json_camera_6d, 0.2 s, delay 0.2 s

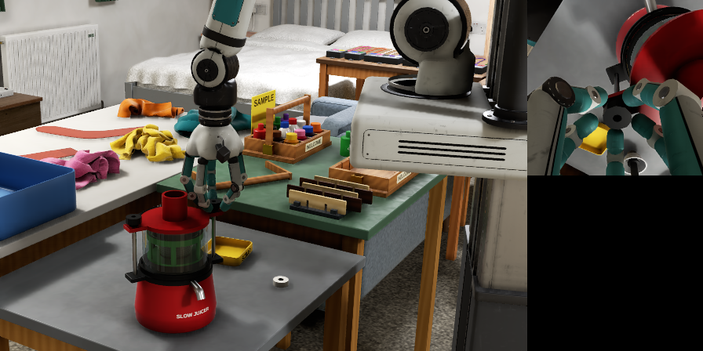R -91 47 1462, -2 95 30, -74 -22 64, 35, tips 0 -25 146, 24 -8 146, 15 21 146, -15 21 147, -24 -8 147. Base. Camera 712, 3 -95 -31
{"arm": {"position": [-0.091, 0.047, 1.462], "rotation": [-0.672, 0.211, -0.709, -0.740, -0.221, 0.636], "gripper": 0.035, "thumb": [0.000, -0.025, 0.146], "index": [0.024, -0.008, 0.146], "middle": [0.015, 0.021, 0.146], "ring": [-0.015, 0.021, 0.147], "little": [-0.024, -0.008, 0.147]}, "base": [0.000, 0.000, 0.000]}

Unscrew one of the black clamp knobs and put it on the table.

{"arm": {"position": [-0.091, 0.047, 1.462], "rotation": [-0.999, -0.035, 0.025, 0.035, -0.305, 0.952], "gripper": 0.035, "thumb": [0.000, -0.025, 0.146], "index": [0.024, -0.008, 0.146], "middle": [0.015, 0.020, 0.147], "ring": [-0.015, 0.021, 0.147], "little": [-0.025, -0.008, 0.147]}, "base": [0.000, 0.000, 0.000]}
